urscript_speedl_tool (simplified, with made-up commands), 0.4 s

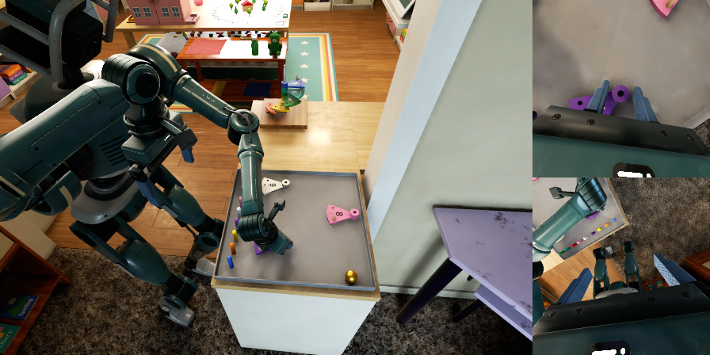R -204 411 387, 0 100 0, -35 0 -94, 110. L 18 772 453, 36 87 34, 67 1 -74, 42. Base. Camera 801, -3 74 68, 100 4 0

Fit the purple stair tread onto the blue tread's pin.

right: speedl(in_tool([0.000, 0.000, 0.000, 0.00, 0.00, 0.00]), a=5)
right: rq_move(0)
left: speedl(in_tool([0.001, 0.000, 0.001, -0.01, 0.00, 0.02]), a=5)
left: rq_move(251)
set_base([0.000, 0.000, 0.000])
